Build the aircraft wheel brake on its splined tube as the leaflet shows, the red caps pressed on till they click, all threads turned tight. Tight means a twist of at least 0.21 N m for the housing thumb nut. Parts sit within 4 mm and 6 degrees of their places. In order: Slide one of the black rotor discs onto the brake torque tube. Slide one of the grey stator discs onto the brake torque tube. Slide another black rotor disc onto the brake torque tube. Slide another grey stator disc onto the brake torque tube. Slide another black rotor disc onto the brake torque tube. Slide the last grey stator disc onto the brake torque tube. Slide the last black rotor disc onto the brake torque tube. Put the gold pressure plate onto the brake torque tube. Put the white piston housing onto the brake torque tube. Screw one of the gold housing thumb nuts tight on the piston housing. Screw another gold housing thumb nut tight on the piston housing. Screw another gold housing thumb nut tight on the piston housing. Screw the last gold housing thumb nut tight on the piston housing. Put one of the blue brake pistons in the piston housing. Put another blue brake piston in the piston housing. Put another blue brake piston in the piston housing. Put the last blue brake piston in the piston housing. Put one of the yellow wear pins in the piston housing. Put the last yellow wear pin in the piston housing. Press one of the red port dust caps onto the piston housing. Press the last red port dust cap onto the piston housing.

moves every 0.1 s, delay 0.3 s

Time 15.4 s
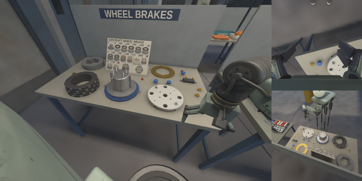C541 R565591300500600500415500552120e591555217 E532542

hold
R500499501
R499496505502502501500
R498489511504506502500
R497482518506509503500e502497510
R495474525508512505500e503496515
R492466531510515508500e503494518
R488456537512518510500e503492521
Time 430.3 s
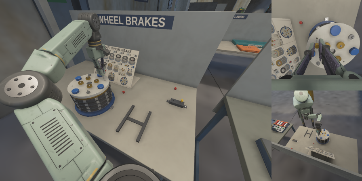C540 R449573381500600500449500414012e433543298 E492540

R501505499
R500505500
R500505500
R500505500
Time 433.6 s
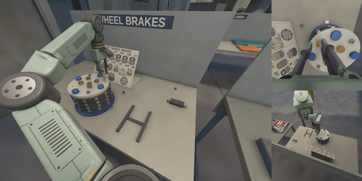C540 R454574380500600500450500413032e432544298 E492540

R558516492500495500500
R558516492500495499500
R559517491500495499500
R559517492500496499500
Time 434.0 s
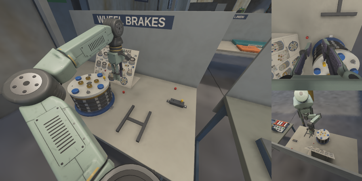C540 R477578377499600500456500410033e435543300 E492540

R558516492500496499500
R558517492499495500500
R558517492500495500500
R558516492500496499500e528511525
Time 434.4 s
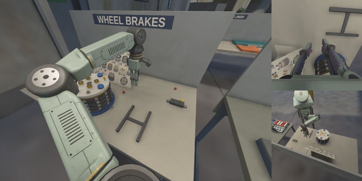C540 R503585373500600500462500407033e442543307 E492540

R557515492500496499500e530514525
R558517492500495499500
R557516492500495500500
R558516492500496500500
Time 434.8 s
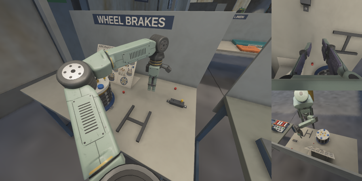C540 R529593369500600500469499405033e454544317 E492540

R557516493501496499500
R554515493501495499500
R551514493500496499500
R540511494500497499500
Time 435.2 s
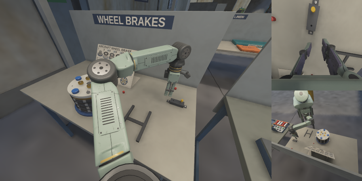C540 R554600366499600499476499403033e471547326 E492540

R528508496501498499500
R515504498
R506502500
R501501500500500500500
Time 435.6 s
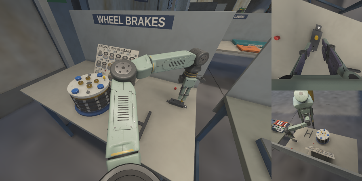C540 R573605363500600499481499402033e488550331 E492540

R500500500
hold
hold
R499501500500500500491
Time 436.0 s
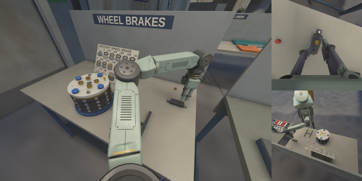C540 R576606363500600500482500402033e492550332 E492540

R500507500
R500513499
R500516499
R500515499
R500509500
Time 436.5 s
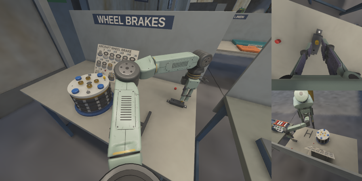C540 R576607363500600500482500402026e491551332 E492540

R500503500
hold
hold
R500500500500500500485
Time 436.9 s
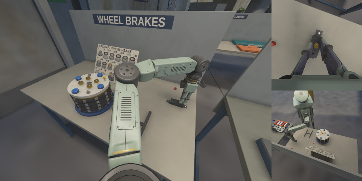C540 R576613362500600500482500402024e491553333 E492540

hold
hold
hold
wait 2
R500499500
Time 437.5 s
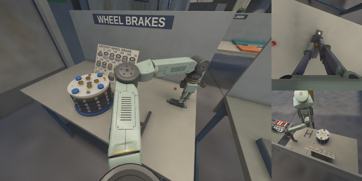C540 R576613362500600500482500402012e491553333 E492540

hold
R500493500
R500485500
R499475500
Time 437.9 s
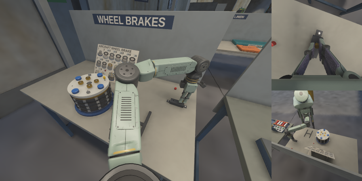C540 R576613362500600500482500402012e491553333 E492540

R498466500
R485466500
R463472501500499500500
R446479502
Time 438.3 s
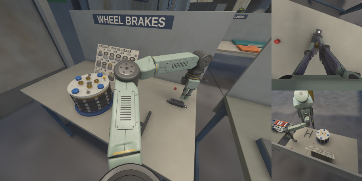C540 R576605362500600500482500402012e491550332 E492540

R440483501
R440485501
R439485501499499500500
R438485501
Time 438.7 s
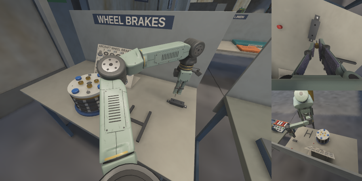C540 R559593363500600501483501401012e480544328 E492540

R438485501499499501500
R438485501
R438485501
R440486501500499500500
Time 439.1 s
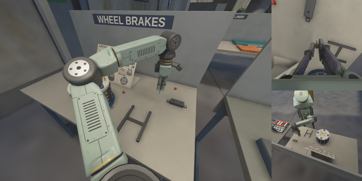C540 R533586363501600500484500401012e458542319 E492540

R439486502
R440486502
R439485501499499501500
R440485501
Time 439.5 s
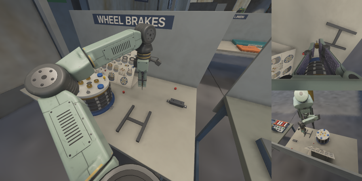C540 R506580364501600500485500401012e442542307 E492540

R440485501500499501500
R441485502
R439485502
R440489501500499501500
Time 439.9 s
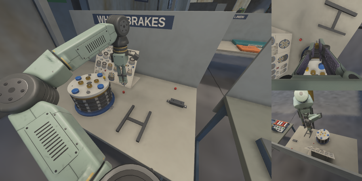C540 R480573364501600500486500401012e431543296 E492540

R439493501
R438497502
R438499502
R437500502500499501500
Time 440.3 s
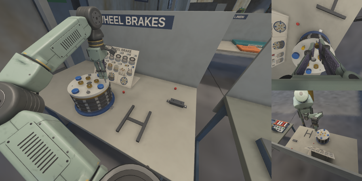C540 R453568365501600500487500401012e426544288 E492540

R438501501
R441503501500499501500
R446507502
R457510502
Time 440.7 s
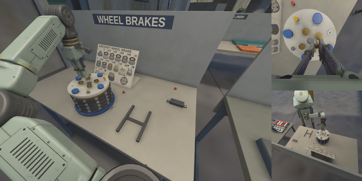C540 R426567365501600500488500401012e423545284 E492540

R473512501
R487510501
R495506502
hold
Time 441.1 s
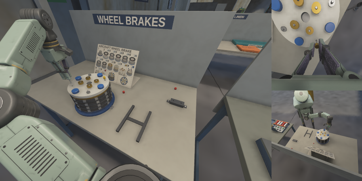C540 R405570365501600499489500401012e423547286 E492540

hold
hold
hold
hold
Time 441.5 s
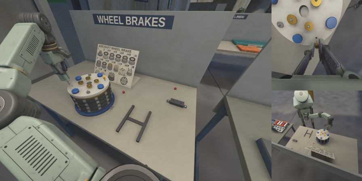C540 R402572366500600500489500401012e423548286 E492540

hold
R501500500
R503502500
R505503500
R505504500
R504504500
R502504500
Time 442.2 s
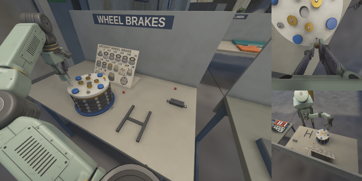C540 R403573366500600500489500401012e422548285 E492540

R501505500
R500506500
R500506500
R500505500
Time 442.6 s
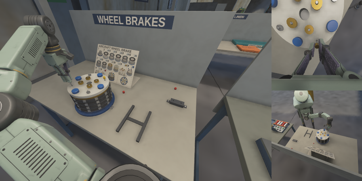C540 R405574366500600500489500401012e421549285 E492540

R500505500
R500506500e498500497
R500506500e499497496
R500505500e500496496
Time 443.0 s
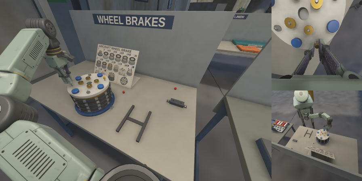C540 R405577366500600500489500401012e421550284 E492540

R500505500e500497496
R500504500e499498497
hold
R500500500
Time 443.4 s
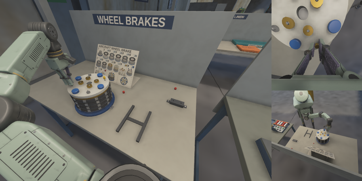C540 R405580366500600500489500401012e420550283 E492540

R500499500
hold
hold
hold
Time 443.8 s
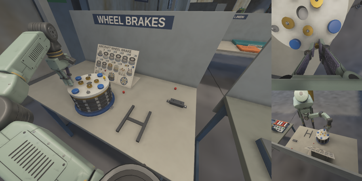C540 R405580366500600500489500401012e420549282 E492540

hold
R500499500500500500511
hold
hold
hold
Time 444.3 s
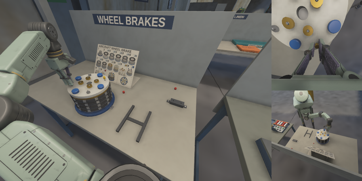C540 R405579366500600500489500401012e420549282 E492540

hold
hold
hold
hold
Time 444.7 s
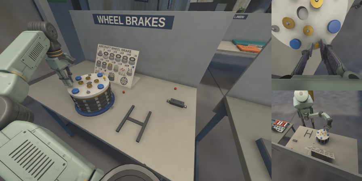C540 R405579366500600500489500401023e420549282 E492540

R500498500
R501490500
R504482502500499500515
R519483508
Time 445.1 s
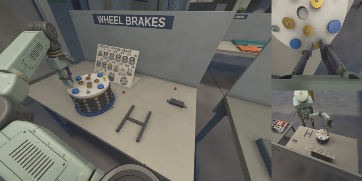C540 R405579366500600500489500401023e420549282 E492540

R535488515
R548494520500500500500
R552498522500499500500
R554500522
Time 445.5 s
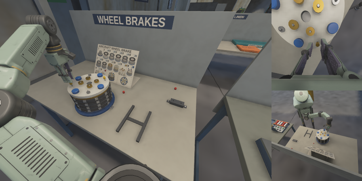C540 R408573367500600500490500401028e423546285 E492540

R556500523500499500500
R556500524
R555502523500499499500
R551511521
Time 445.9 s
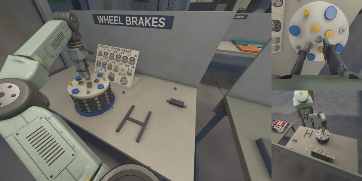C540 R430572376500600500490500400038e428544292 E492540

R545523519501499500500
R538538516501499500500
R528549512
R523555510
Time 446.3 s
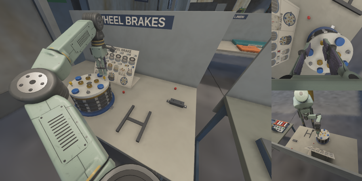C540 R454574386500600499492499400038e437544303 E492540

R521554509
R520550508500499499500
R517545506
R513533505
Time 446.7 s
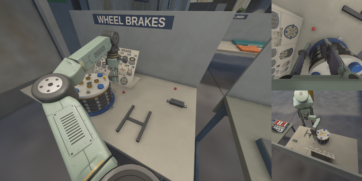C540 R468593392500600500493500400038e438553309 E492540

R508521504
R504510502
R501503500
hold
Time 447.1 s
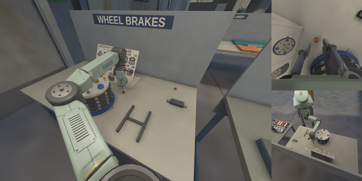C540 R476613395500600499494500400038e439562313 E492540

hold
hold
R499507499500500500490
R499513499
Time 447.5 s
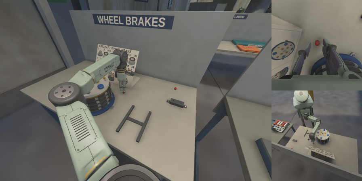C540 R476615395500600500494500400038e439563314 E492540

R499516499
R499514499
R499509499
hold
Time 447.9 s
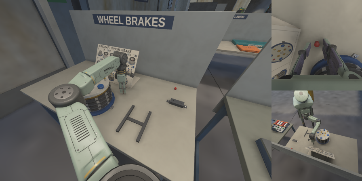C540 R476619395500600500494500400038e438564313 E492540

hold
hold
hold
hold
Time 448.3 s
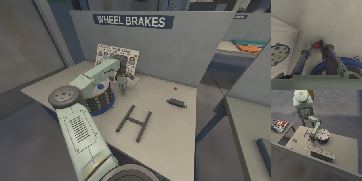C540 R476622395500600500494500400028e438566313 E492540

R500500500500500500485
hold
hold
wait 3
R500499500500500500496
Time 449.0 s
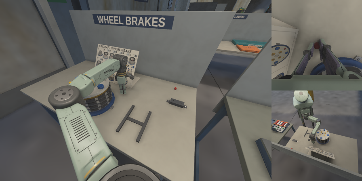C540 R476622395500600500494500400016e438566313 E492540

hold
R500494500
R500485499
R498474494
R495465486500501500500
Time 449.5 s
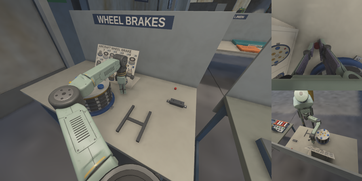C540 R476622395500600500494500400016e438566313 E492540

R492457478500502500500
R489454470499503500500
R488454467499503500500
R487454466499503500500
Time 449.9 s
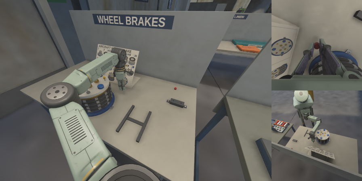C540 R475609391500600500493500400016e436561310 E492540

R486457462499504500500
R485463457499503500500
R484469454499503500500
R483475451499504500500
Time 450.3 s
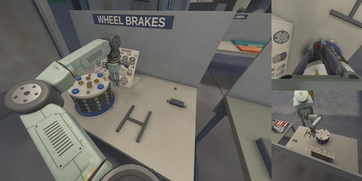C540 R469589376500600501488501401016e430551299 E492540

R483479451499505500500
R484481454499505499500
R487485463499504499500
R490490474498502500500
